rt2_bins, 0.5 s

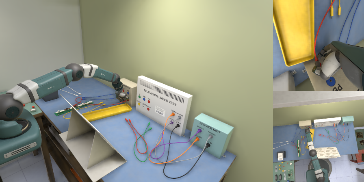R 818 125 48, 61 -47 -64, -6 78 -63, 0, tips 18 35 106, 20 55 108, 6 45 62. Base. Camera 14 -795 720, 63 64 -43, 73 -68 5

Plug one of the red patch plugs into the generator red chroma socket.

0 133 128 128 128 128 128 255 129 132 125 129 124 125 128 128 128 128 128 128
